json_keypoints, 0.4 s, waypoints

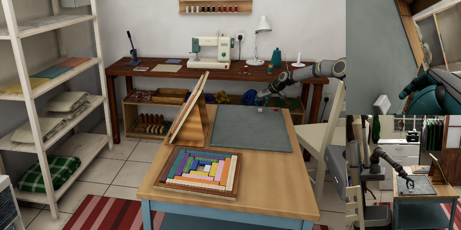R 419 -489 48, 3 -40 -91, 100 2 2, 17, tips 13 19 105, 13 60 105, 5 37 62. Base. Camera 539 1178 702, 21 -89 -40, -98 -21 -3
{"arm": {"points": [415.5, -440.5, 157.5, 400.2, -489.4, 47.4, 437.2, -488.7, 48.2], "thumb": [12.9, 18.6, 104.5], "index": [12.8, 59.8, 105.0], "middle": [5.1, 36.7, 62.1]}, "base": [0.0, 0.0, 0.000]}

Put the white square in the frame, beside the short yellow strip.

{"arm": {"points": [416.9, -440.6, 129.1, 401.6, -489.6, 19.2, 438.4, -488.9, 19.9], "thumb": [12.8, 18.7, 104.5], "index": [12.7, 59.6, 104.9], "middle": [5.1, 36.8, 62.3]}, "base": [0.0, 0.1, 0.000]}
